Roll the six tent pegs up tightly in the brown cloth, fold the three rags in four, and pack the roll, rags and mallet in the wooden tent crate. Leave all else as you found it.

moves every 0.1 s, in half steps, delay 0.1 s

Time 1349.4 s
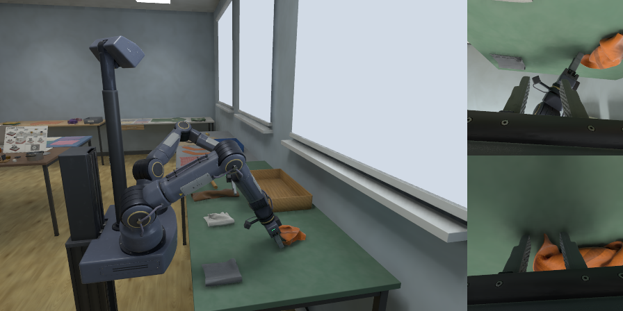C514 R551669525543590508480500598040e497558476 L510631575516562423598501520041e430563635

hold
R498498498500500500492
hold
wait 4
R498500498502500498492
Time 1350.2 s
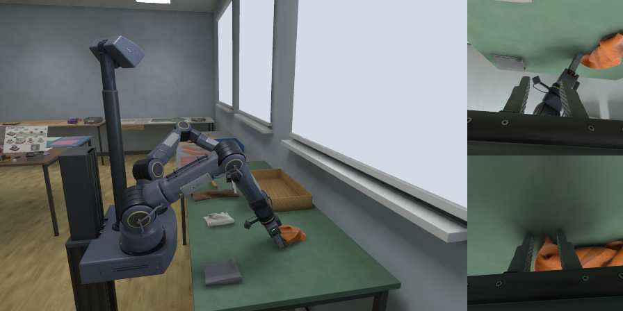C514 R552669525543590508480500598032e497558476 L510631575516562423598501520041e430563635

hold
R498498498500500500500
R498498500500500500492
R498498498500500500500
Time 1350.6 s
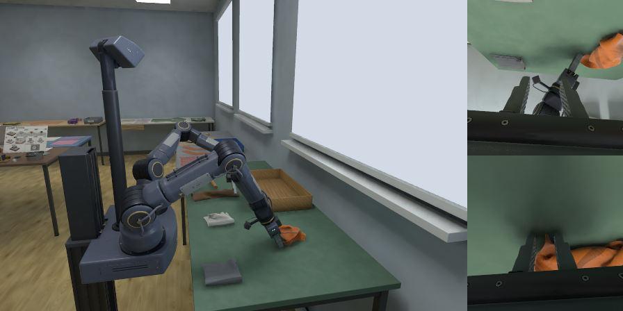C514 R552669525543590509480500598024e497558476 L510631575516562423598501520041e430563635

R498500498
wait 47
R498498498500500500493
hold
hold
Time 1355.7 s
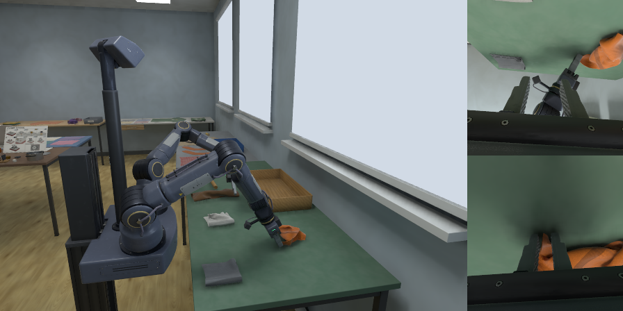C514 R552669525543590509480500598016e497558476 L510631575516562423598501520041e430563635

hold
R498498498500500500497
hold
R498500498500500500507
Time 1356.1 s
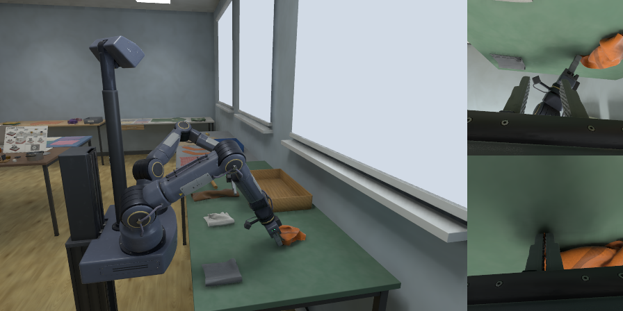C514 R552669525543590508480500598002e497558476 L510631575516562423598501520041e430563635

hold
hold
hold
R498498500500500500497
hold
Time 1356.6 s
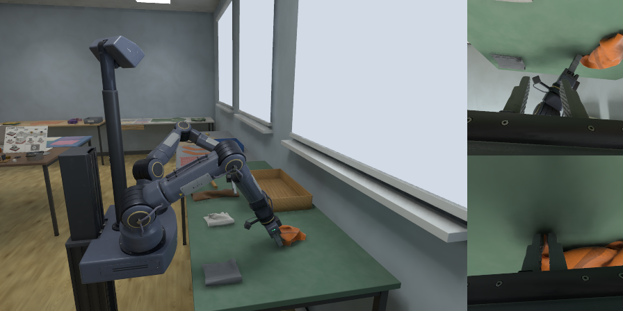C514 R552669525543590508480500598009e497558476 L510631575516562423598501520041e430563635

hold
R498498498
R498498498500500500507
hold
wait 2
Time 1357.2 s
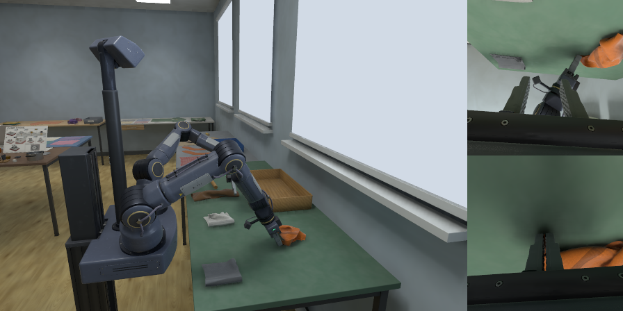C514 R552669525543590508480500598003e497558476 L510631575516562423598501520041e430563635

hold
R498498498500500498497
hold
hold
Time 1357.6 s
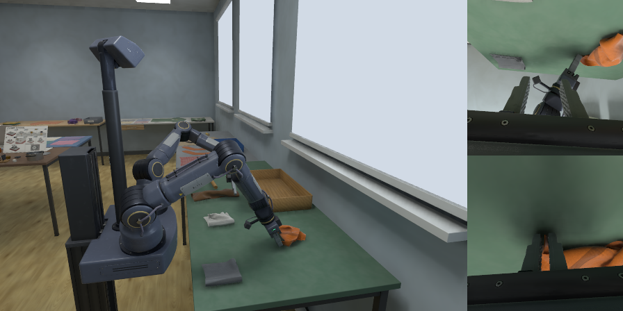C514 R552669525543590508480500598009e497558477 L510631575516562423598501520041e430563635

R498500498502500500506
hold
hold
hold
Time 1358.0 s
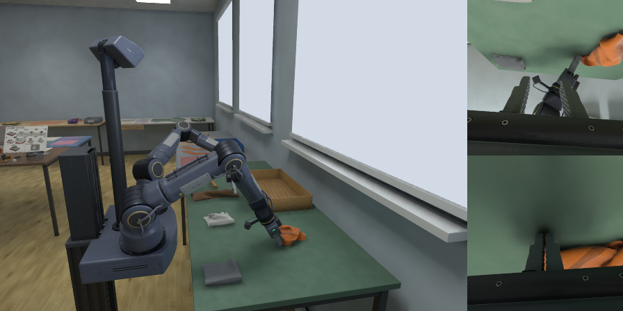C514 R552669525543590509480500598003e497558476 L510631575516562423598501520041e430563635

hold
hold
R498498498500500500497
hold
hold
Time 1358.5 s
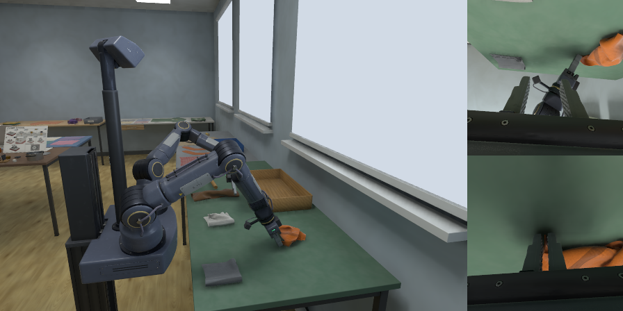C514 R552669525543590509480500598007e497558476 L510631575516562423598501520041e430563635

hold
R498498500500500500497
hold
hold
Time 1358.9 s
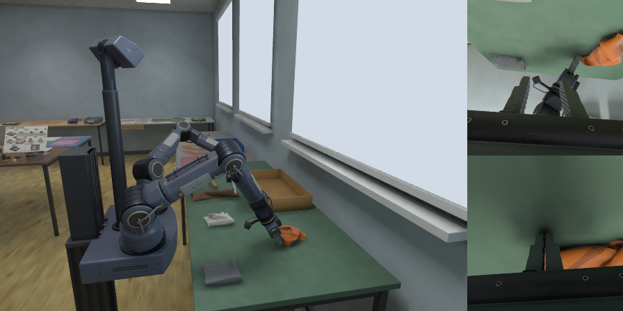C514 R552669525543590509480500598002e497558476 L510631575516562423598501520041e430563635

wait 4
R500470498500496500500
R502442498500492500500e494478466
R504426499500490500500e491474458
R502428498500488500500
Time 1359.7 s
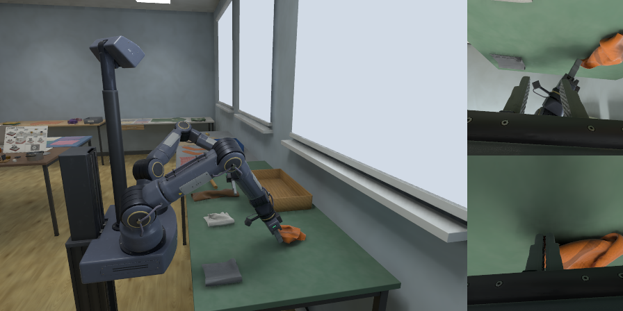C514 R552663526543590510477500597002e496555473 L510631575516562423598501520041e430563635

R500428498500484500500
R497430495500480498500
R496430491500476498500
R492428490500472498500
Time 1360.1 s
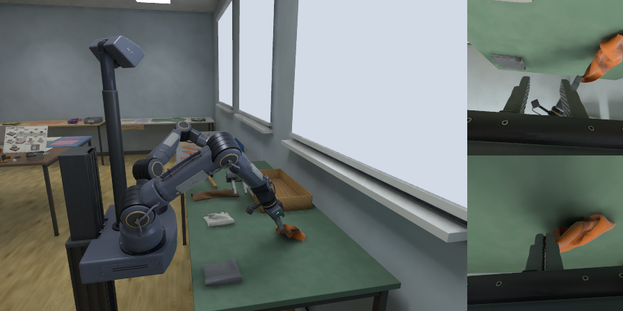C514 R552648525542590515467500594002e493549464 L510631575516562423598501520041e430563635

R490430488502470498500
R490432488503468496500
R490432488503468496500
R490430488500468498500
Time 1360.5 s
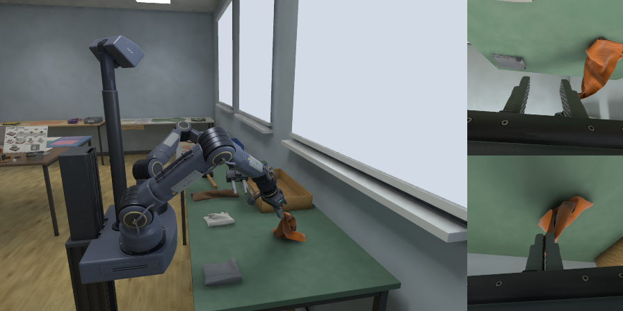C514 R551634523539589524447500585002e488544453 L510631575516562423598501520041e430563635

R488430488500470498500e485500448
R486432487502470498500
R483436483505468497500
R479442482505468497500
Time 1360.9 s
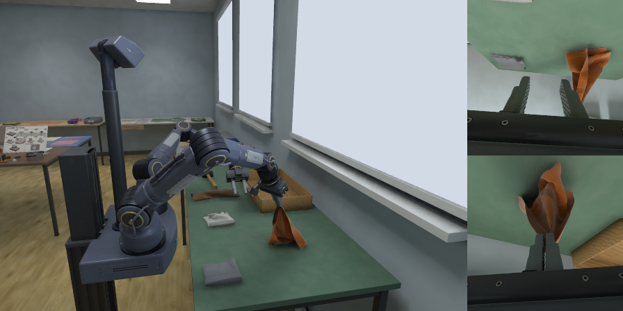C514 R549619521534588533429500571002e484542442 L510631575516562423598501520041e430563635

R477444480505466497500
R477444480507466497500
R477442480507468497500
R477442480505468497500
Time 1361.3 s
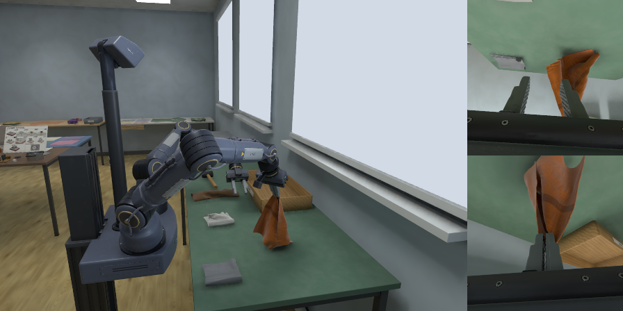C514 R544607517527586544415500552002e479542432 L510631575516562423598501520041e430563635

R475444479505466497500
R475444479507466497500
R474446477506468499500e497518471
R473450479506468499500
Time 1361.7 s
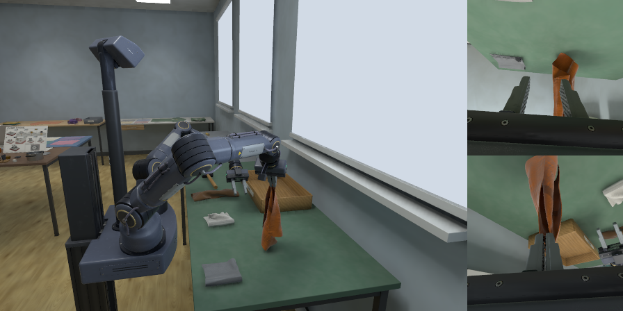C514 R540595513517583553405500530002e475543425 L510631575516562423598501520041e430563635

R471456480506468499500
R469458480508466499500
R467460480508468501500
R469462480508468501500
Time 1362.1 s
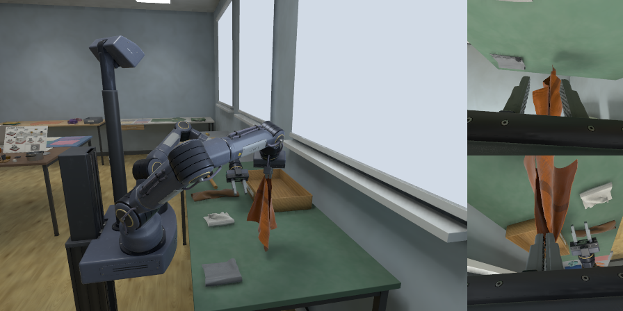C514 R534585508504580560400500507002e475547420 L510631575516562423598501520041e430563635

R469460480508468499500
R471462480506470499500
R480476488504482501500
R491492496
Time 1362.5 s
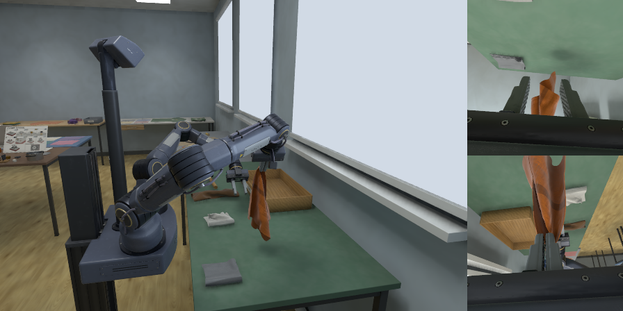C514 R528577504490577563401501484002e475549418 L510631574516562423598501520041e430563635

R496500499500498500500
hold
hold
hold
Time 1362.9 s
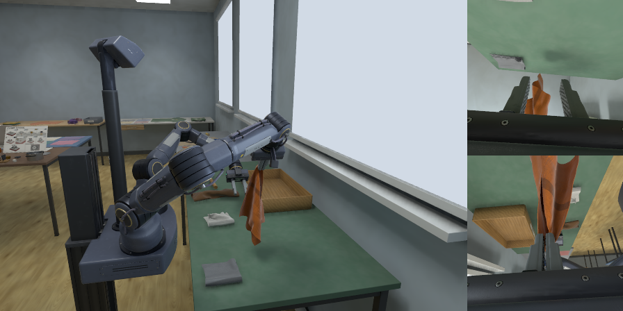C514 R527576504488576563402500480002e476549418 L510631574516562423598501520041e430563635

hold
hold
R498498502
hold
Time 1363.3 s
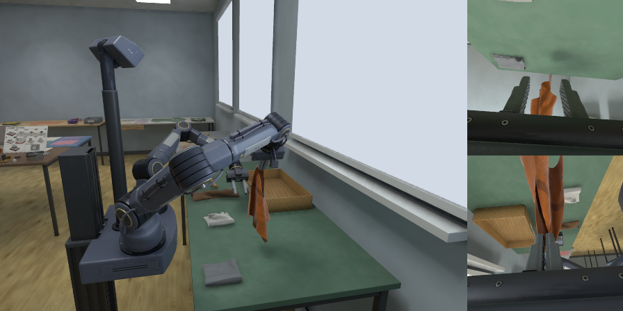C514 R527576504488576563402500481002e476549418 L510631574516562423598501520041e430563635

hold
hold
hold
hold
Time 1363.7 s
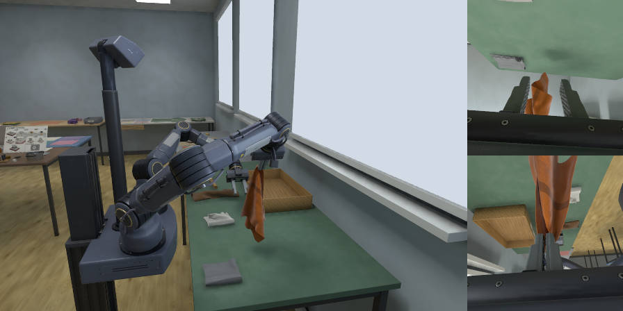C514 R527576504488576563402500481002e476549418 L510631574516562423598501520041e430563635

hold
hold
hold
hold
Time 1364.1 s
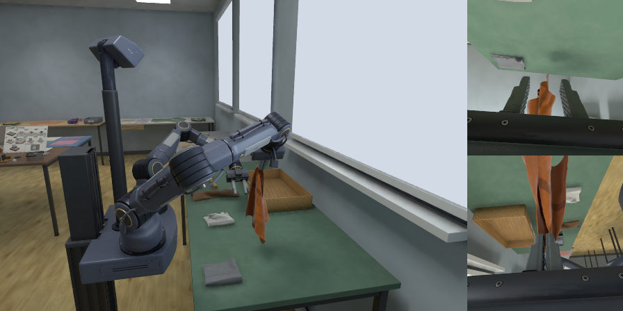C514 R527576504488576563402500481002e476549418 L510631574516562423598501520041e430563635

hold
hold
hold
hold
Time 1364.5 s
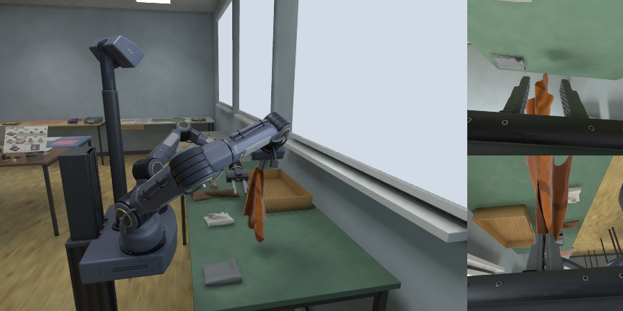C514 R527576504488576563402500481002e476549418 L510631574516562423598501520041e430563635

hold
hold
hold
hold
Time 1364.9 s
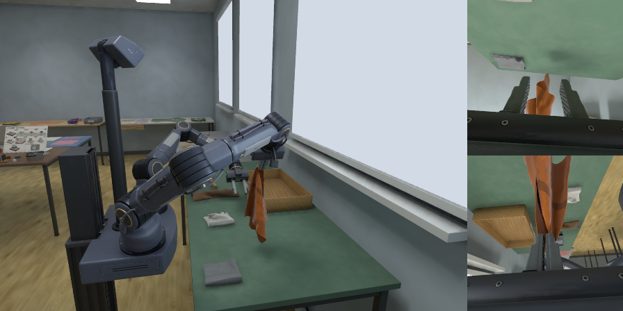C514 R527576504488576563402500481002e476549418 L510631574516562423598501520041e430563635

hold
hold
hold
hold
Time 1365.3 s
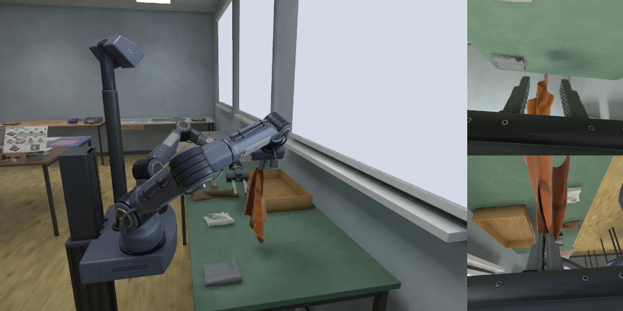C514 R527576504488576563402500481002e476549418 L510631574516562423598501520041e430563635

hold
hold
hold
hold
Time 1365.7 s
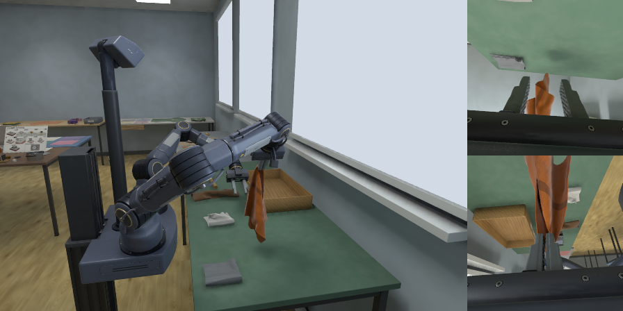C514 R527576504488576563402500481002e476549418 L510631574516562423598501520041e430563635

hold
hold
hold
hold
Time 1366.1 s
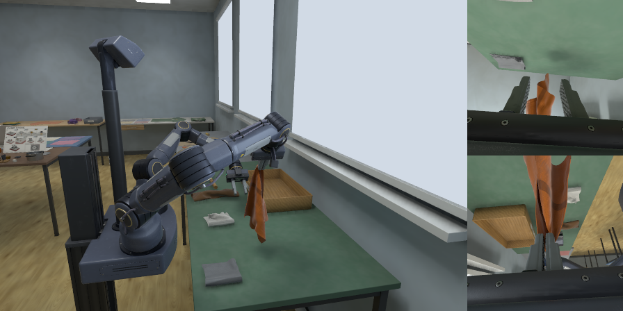C514 R527576504488576563402500481002e476549418 L510631574516562423598501520041e430563635

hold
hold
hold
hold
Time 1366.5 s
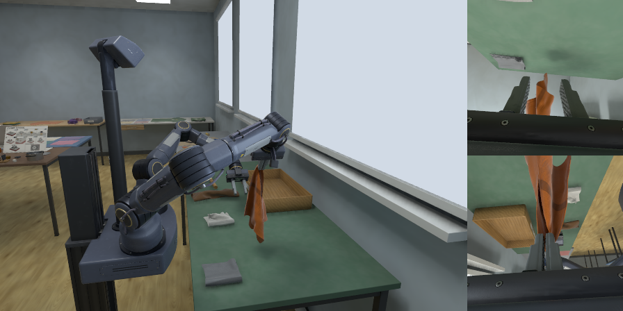C514 R527576504488576563402500481002e476549418 L510631574516562423598501520041e430563635

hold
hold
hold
R498500500492500499500 L505500483498500498497
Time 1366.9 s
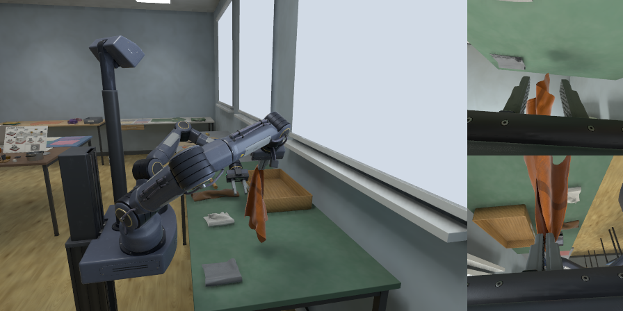C514 R527576504488576563402500481002e476549418 L510631574516562423598501520041e430563635

R498500500482500497500 L512502466494500497500
R498498500478500496500 L516502456494500499500
R496500499478500496500 L514502458494500499500
R496500497479500494500 L514502458494500497500
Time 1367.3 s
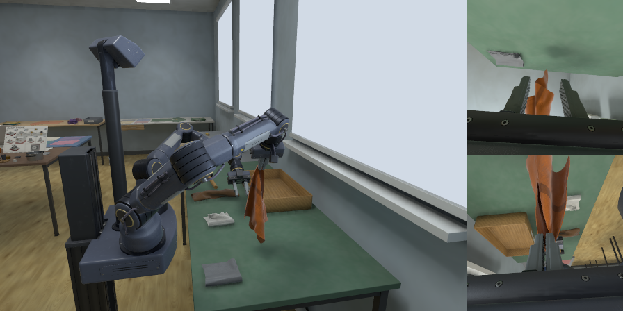C514 R527576504489583555402500481002e476546421 L512631569516560421598500520038e433565634

R496498497479500494500 L514502458494500497500
R498498500478500496500 L516502458494500499500
R498498500480500496500 L515502460494500499500
R498500500480500496500 L515502460494500499500
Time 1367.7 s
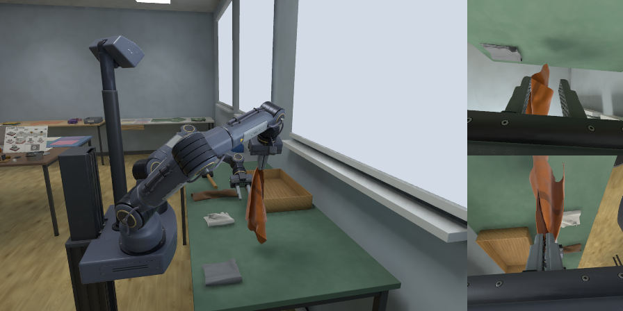C514 R527576504492591542402500481002e476542427 L516632560517556419598500520038e438568633

R496498497478500496500 L516500458496500499497
R496498497478500496500 L516502458496500497500
R498498498480500496500 L513502460494500497500
R498498500480498496500 L514502458494500499500
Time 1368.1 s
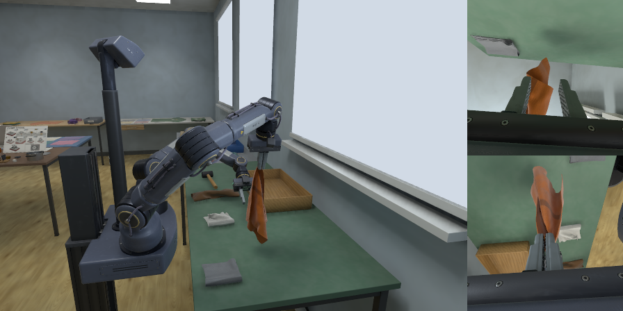C514 R527576504494596527402500481002e477540433 L520633551517553417598500520038e444571631

R498498500480498496500 L515500462494500499500
R498498498487500496500 L509500475
hold
hold
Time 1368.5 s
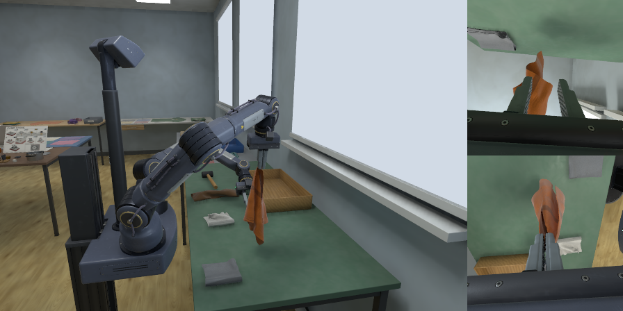C514 R527576504497599515402500480002e478538439 L523633544517550415598500520035e449575629

hold
hold
hold
hold
